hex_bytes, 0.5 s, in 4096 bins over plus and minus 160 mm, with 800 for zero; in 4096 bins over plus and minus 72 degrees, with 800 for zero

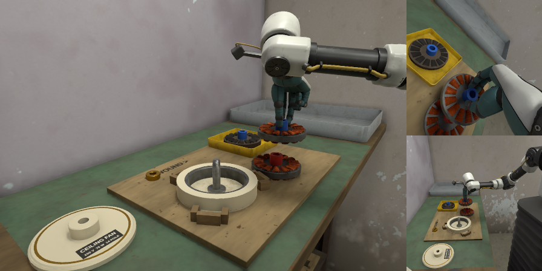R 197 159 648, 0 100 0, 54 0 84, 21, tips 16 29 124, 24 66 125, 6 64 125, -10 43 56, -22 42 51. Base. Camera 295, -1 29 96, 100 3 0

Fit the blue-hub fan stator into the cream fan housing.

9C933977B8007FF668EF8800800800800800800800800800800800800800800800800800800
